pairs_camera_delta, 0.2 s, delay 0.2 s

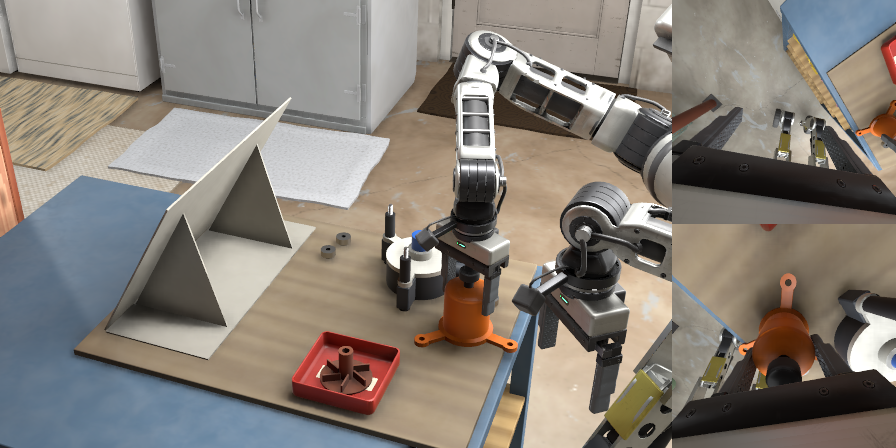R 210 113 1496, 2 85 52, -66 -39 65, 72. L 278 170 1109, 1 85 52, -31 -50 81, 110. Base. Camera 963, -1 -85 -52

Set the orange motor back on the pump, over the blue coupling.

R: position x=+0 y=-29 z=-18 grip=-10 | base forward=+0 left=+0 turn_left=+0.0
